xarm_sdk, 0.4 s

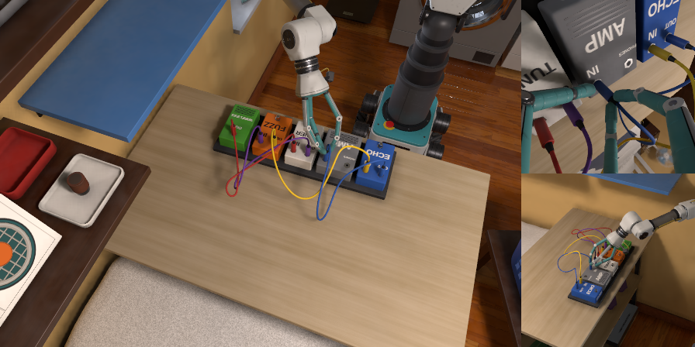R 637 -206 881, 50 45 -74, 56 49 67, 20, tips 0 -25 200, 9 9 202, -7 9 201. Base. Camera 1330 -91 1842, -49 -21 -84, -37 93 -2
arm.set_servo_cartesian([637.0, -206.3, 881.0, 138.1, -0.2, 131.7])
arm.set_gripper_position(97)
arm.move_thumb(0.0, -24.7, 199.7)
arm.move_index(8.8, 9.3, 201.7)
arm.move_middle(-7.4, 9.0, 201.3)
base.move(0.0, 0.0, 0.0)

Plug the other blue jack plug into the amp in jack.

arm.set_servo_cartesian([638.4, -205.3, 883.8, 138.0, 0.0, 131.8])
arm.set_gripper_position(86)
arm.move_index(1.3, 9.2, 199.7)
arm.move_middle(0.0, 10.4, 199.6)
base.move(0.2, 0.0, 0.0)
